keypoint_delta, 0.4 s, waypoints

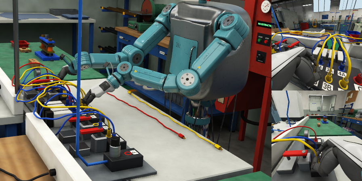R -371 549 1964, -64 76 -6, -10 0 99, 0, tips 18 36 107, 19 55 108, 6 43 74. L -186 550 1672, -60 76 24, 38 1 92, 0, tips 18 -36 106, 19 -55 108, 7 -43 72. Base. Camera 633, 2 28 96, 100 -6 0

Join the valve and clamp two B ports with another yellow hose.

R503517500498498496498498504t504525482i505476481m500500494 L502516499500500502500500502t502480487i504520486m500500496 B500500500
